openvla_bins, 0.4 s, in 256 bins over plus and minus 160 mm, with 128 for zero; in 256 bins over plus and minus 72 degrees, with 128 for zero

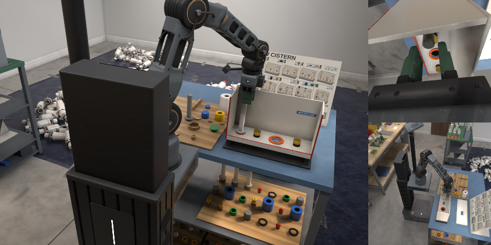R 239 -90 1205, -4 88 48, 39 -43 82, 28. Base. Camera 701, 3 -87 -48

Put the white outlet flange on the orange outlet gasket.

81 95 123 127 139 134 77 128 128 128
